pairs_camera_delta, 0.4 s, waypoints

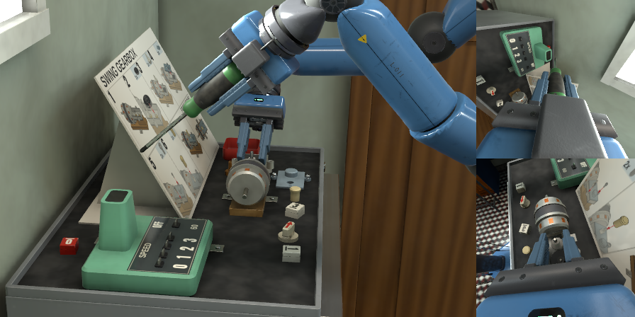R 26 -5 1485, -16 89 -44, -98 -9 17, 30. L -40 -87 1076, -71 53 47, -62 -78 -5, 30. Base. Camera 596, 2 -94 -35

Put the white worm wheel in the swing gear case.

R: position x=+11 y=-29 z=+20 rotation rx=+3.2 ry=-0.2 rz=-0.7 | L: position x=+0 y=+0 z=+0 rotation rx=+0.0 ry=+0.0 rz=+0.1 grip=-30 | base forward=+0 left=+0 turn_left=+0.0
